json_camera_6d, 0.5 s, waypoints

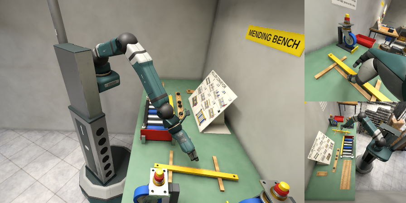R 190 239 689, 49 70 52, 16 51 -84, 17, tips 15 24 124, 15 69 126, 7 44 75. Base. Camera 654, 2 -86 -52
{"arm": {"position": [0.190, 0.239, 0.689], "rotation": [0.857, -0.496, -0.139, 0.161, 0.514, -0.842], "gripper": 0.017, "thumb": [0.015, 0.024, 0.124], "index": [0.015, 0.069, 0.126], "middle": [0.007, 0.044, 0.075]}, "base": [0.000, 0.000, 0.000]}

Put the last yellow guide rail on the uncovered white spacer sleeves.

{"arm": {"position": [0.190, 0.239, 0.689], "rotation": [0.856, -0.498, -0.139, 0.163, 0.515, -0.841], "gripper": 0.017, "thumb": [0.015, 0.025, 0.124], "index": [0.015, 0.069, 0.126], "middle": [0.007, 0.044, 0.075]}, "base": [0.133, -0.014, -0.217]}
